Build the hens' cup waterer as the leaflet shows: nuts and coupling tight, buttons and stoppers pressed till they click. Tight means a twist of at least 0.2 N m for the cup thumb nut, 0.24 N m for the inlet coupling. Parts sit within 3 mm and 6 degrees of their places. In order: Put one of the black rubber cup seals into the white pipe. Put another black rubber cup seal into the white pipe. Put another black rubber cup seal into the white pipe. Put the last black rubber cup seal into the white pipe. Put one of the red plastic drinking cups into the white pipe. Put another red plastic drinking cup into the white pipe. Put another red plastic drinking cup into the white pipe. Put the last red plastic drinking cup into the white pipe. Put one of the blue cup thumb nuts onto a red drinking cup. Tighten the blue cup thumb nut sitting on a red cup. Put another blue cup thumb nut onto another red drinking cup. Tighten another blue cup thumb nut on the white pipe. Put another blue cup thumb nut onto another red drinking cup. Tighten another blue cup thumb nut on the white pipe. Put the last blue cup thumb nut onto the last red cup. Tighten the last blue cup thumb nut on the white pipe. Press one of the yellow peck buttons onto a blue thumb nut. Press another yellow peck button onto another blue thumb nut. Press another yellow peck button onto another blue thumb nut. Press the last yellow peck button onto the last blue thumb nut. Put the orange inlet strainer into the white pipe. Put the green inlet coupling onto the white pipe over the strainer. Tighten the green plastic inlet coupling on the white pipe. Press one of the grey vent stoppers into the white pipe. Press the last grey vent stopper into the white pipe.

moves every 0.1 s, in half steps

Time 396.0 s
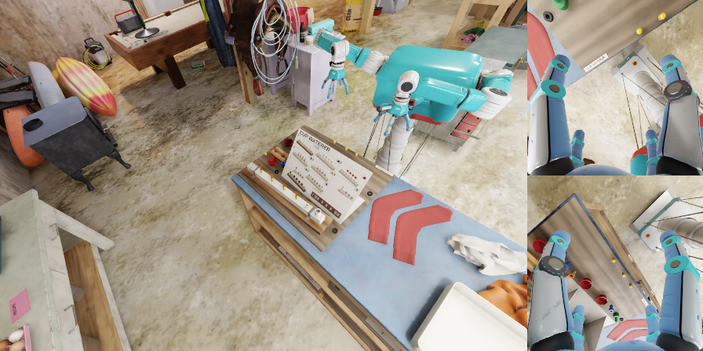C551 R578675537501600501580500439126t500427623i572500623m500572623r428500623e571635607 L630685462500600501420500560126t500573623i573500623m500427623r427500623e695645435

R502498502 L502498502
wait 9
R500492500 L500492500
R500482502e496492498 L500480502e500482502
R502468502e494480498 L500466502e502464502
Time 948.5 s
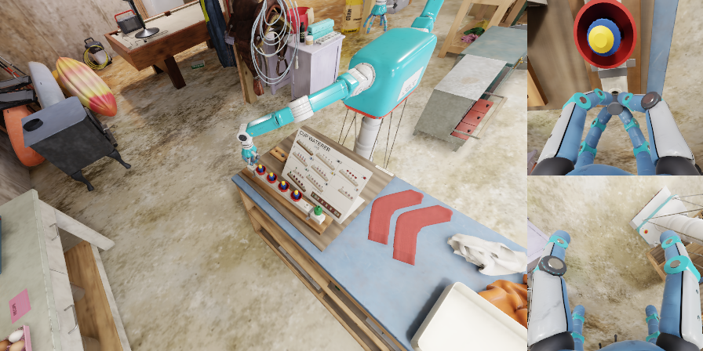C551 R663650660499600500425499434126t500427623i572500623m500572623r428500623e732595638 L455723458500600500486500401014t500514623i513500622m500486622r486500623e522641454

L500518500i478499486r522499486
L500514500i478499486r522499486
L500512498i478499486r522499486
L500510500e494502506
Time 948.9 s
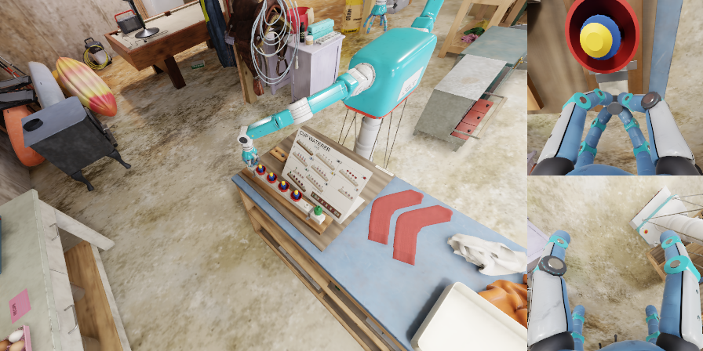C551 R663650660499600500425499434126t500427623i572500623m500572623r428500623e732595638 L455727458500600500486500401014t500513622i513500622m500486622r486500622e521644455

L500510500
L500510500
L502514500
L500518500i479499487r521499487
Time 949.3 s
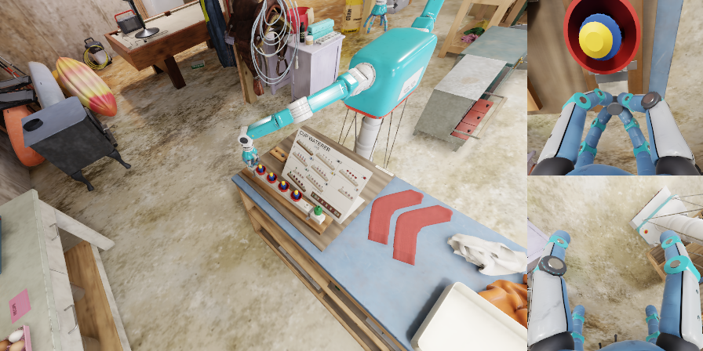C551 R663650660499600500425499434126t500427623i572500623m500572623r428500623e732595638 L455727458499600500486500401014t500513622i513500622m500486622r487500622e521644456

L500522500
L502526500
hold
hold
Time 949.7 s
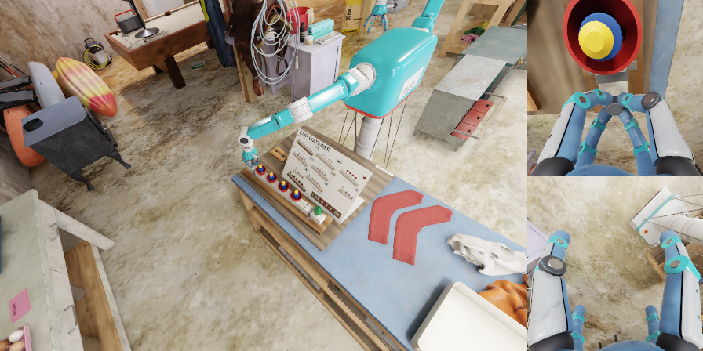C551 R664650660499600500425499434126t500427623i572500623m500572623r428500623e732595638 L455728458499600500486500401013t500513622i513500622m500486622r487500622e521644456

L500516498
L500508498
L500502498
L502496498
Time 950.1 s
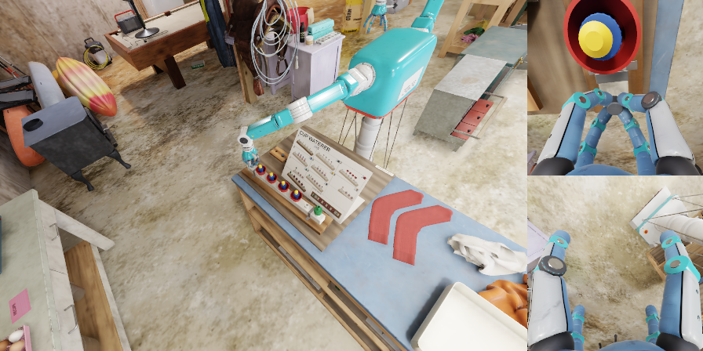C551 R663650660499600500425499434126t500427623i572500623m500572623r428500623e732595638 L455727458500600500486500401014t500513622i513500622m500486622r487500622e521644456

L502494498
hold
hold
L500496498t500493496i489500494m500511494r511500494
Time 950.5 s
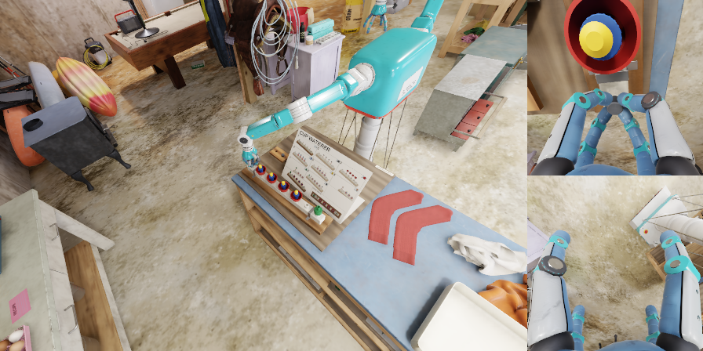C551 R663650660499600500425499434126t500427623i572500623m500572623r428500623e732595638 L455727458500600500486500401014t500513622i513500622m500486622r486500622e521643456

Lt500500499i499500500m500501500r501500500
Lt500502500i501500500m500499500r499500500
L500492498t500503500i502500500m500498500r498500500
L502474500t500503500i503500499m500497499r497500499
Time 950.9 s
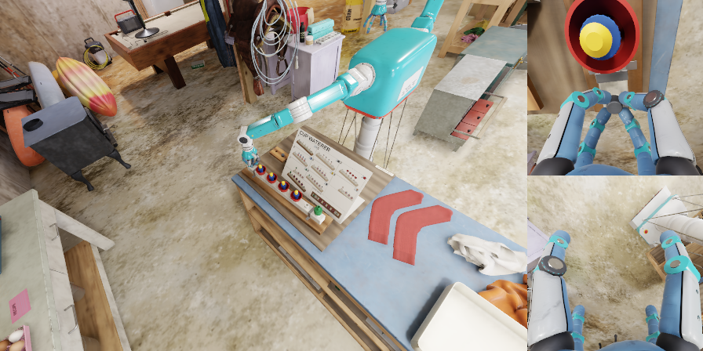C551 R663650660499600500425499434126t500427623i572500623m500572623r428500623e732595638 L455726458500600500486500401019t500516622i516500623m500483623r484500623e521643456

L504454502500502500500t500505500i505500499m500495499r494500499
L516454507500506500500t500505500i506500500m500495500r494500500
L533466519500514500500t500504501i505500501
L555488532500520500500
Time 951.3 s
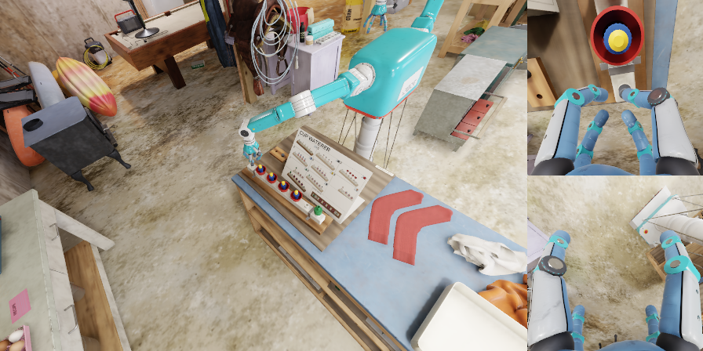C551 R663650660499600500425499434126t500427623i572500623m500572623r428500623e732595638 L460718461499600499478499402029t500521623i521500622m500479623r479500622e524634453

L574506541500524500500r499500501
L584518549500526500500t500501500
L584524553500528500500
L582530555502528498500
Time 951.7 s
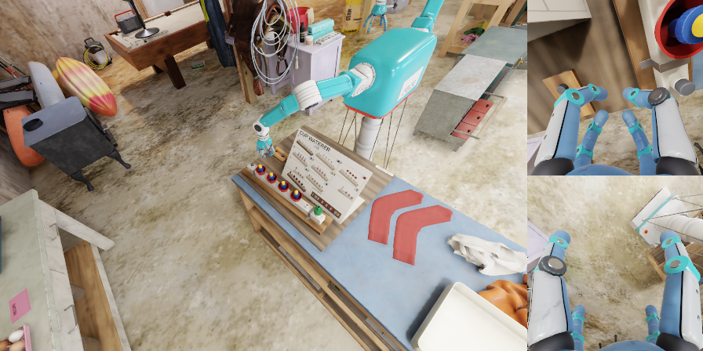C551 R663650660499600500425499434126t500427623i572500623m500572623r428500623e732595638 L478723471499600499459499409030t500522623i522500623m500479623r478500623e529623450

L578534553502526498500m500499500
L574538553500526500500
L570538551500526500500
L556530542500520500500
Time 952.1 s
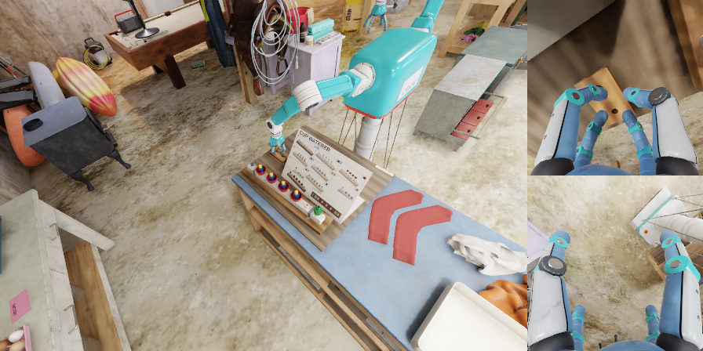C551 R663650660499600500425499434126t500427623i572500623m500572623r428500623e732595638 L494731483500600500442499418031t500522623i522500623m500478623r478500623e529623450

L537522529500514500500
L519510515
L506502506
hold
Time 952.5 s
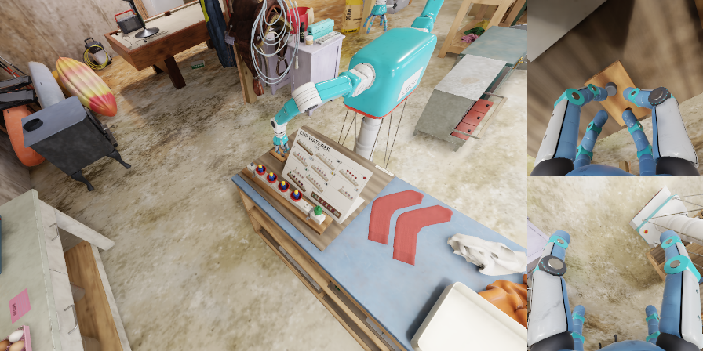C551 R663650660499600500425499434126t500427623i572500623m500572623r428500623e732595638 L497734486499600500439499421031t500522623i522500623m500478623r478500623e528625450

hold
L504512502
L508526504
L508534504500502500500
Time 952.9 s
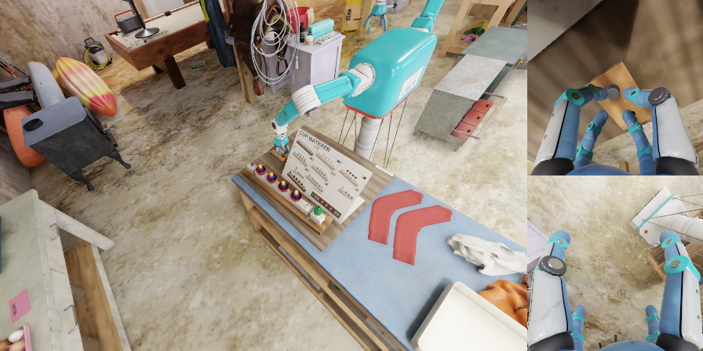C551 R663650660499600500425499434126t500427623i572500623m500572623r428500623e732595638 L498738486500600500439500421031t500522623i522500623m500478623r478500623e527628450

L506536502
L504534500
L502528500
L500514500
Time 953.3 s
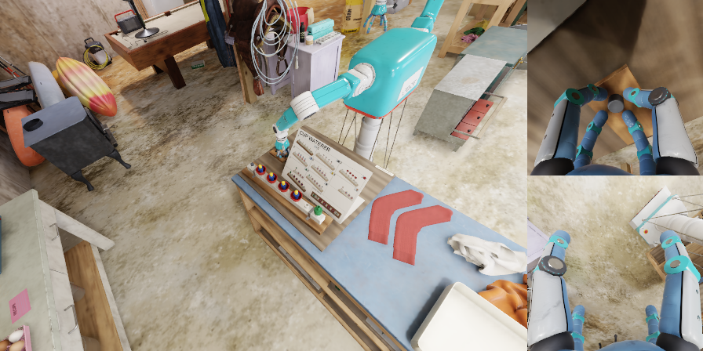C551 R663650660499600500425499434126t500427623i572500623m500572623r428500623e732595638 L499745487500600500438500421031t500522623i522500623m500478623r478500623e526635450

hold
hold
Lt500492500i493500500m500508500r509500500
Lt500489500i489500500m500511500r511500500
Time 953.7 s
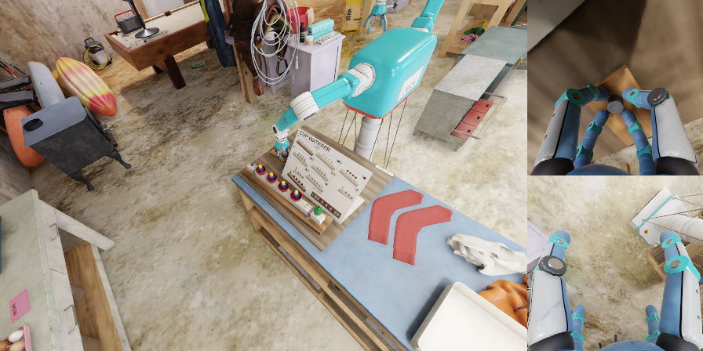C551 R663650660499600500425499434126t500427623i572500623m500572623r428500623e732595638 L499745487500600500438499421026t500519623i520500623m500480623r481500624e526635450

Lt500494500i495500500m500505500r505500499
Lt500496498i493500497m500507497r508500496
L502500500t500497498i494500497m500506497
Lt500495498i492500497m500507497r508500497
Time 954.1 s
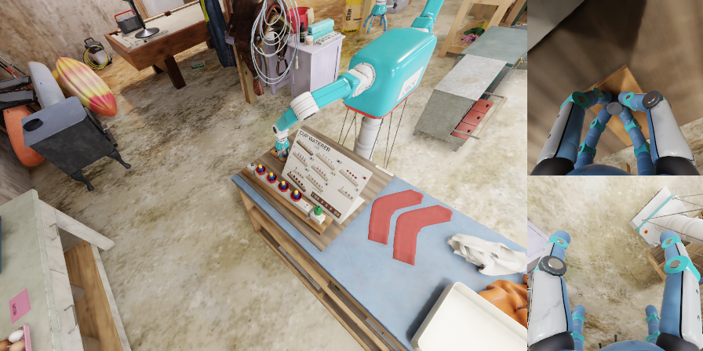C551 R663650660499600500425499434126t500427623i572500623m500572623r428500623e732595638 L499745487500600500438499421016t500515623i515500622m500485622r486500622e526635450

Li493500498r506500498
hold
L500488500
L500466500r507500498
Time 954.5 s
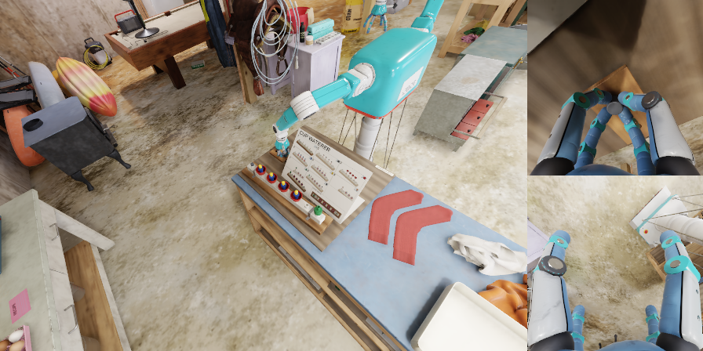C551 R663650660499600500425499434126t500427623i572500623m500572623r428500623e732595638 L499743487500600500438500422016t500515623i515500623m500485623r486500623e526634450

L500440498500502500500
L500418498500506500500
L498408492500512500500
L491406484500518500500
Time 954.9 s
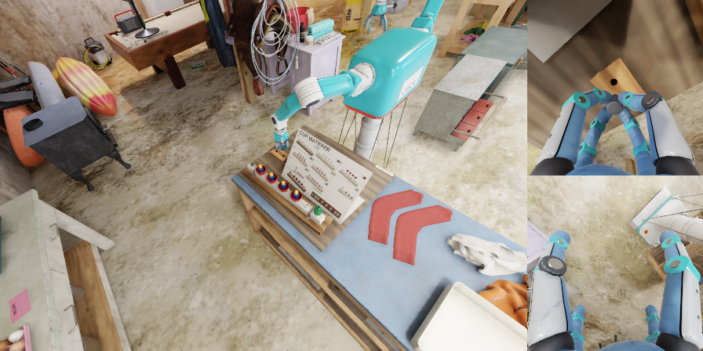C551 R663650660499600500425499434126t500427623i572500623m500572623r428500623e732595638 L498726485499600499433499426016t500515623i515500623m500485623r486500623e530620450

L481412473500520500500
L472420457500522500500
L464432443500522500500
L455444434500522500500
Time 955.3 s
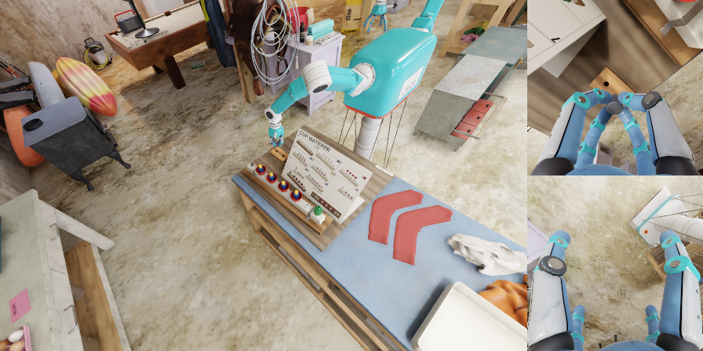C551 R663650660499600500425499434126t500427623i572500623m500572623r428500623e732595638 L491709476499600500422499437016t500515623i515500623m500485623r486500623e537606451

L451458430500522500500
L451466430500522500500
L457472438500518500500i493501497r506501497
L468478453500514500500
